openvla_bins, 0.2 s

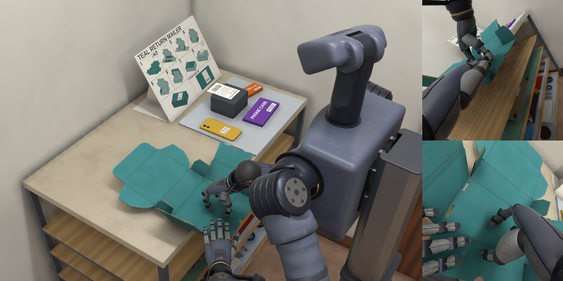R 26 224 1522, 7 80 59, -80 -31 51, 51, tips 15 19 125, 24 76 125, 7 95 124, -10 40 66, -21 39 60. L 37 349 1434, -1 37 93, 2 93 -37, 28, tips 55 -104 74, 26 -140 101, 5 -153 102, -18 -145 98, -39 -122 85. Base. Camera 1980, 0 -77 -64

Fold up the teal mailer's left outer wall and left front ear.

126 128 129 129 127 130 89 128 128 128 128 126 128 129 126 128 128 128 128 128 128 128 127 127 128 128 128 128 75 128 128 128 129 127 127 128 128 128 128 127 127 128 128 128 128 128 128
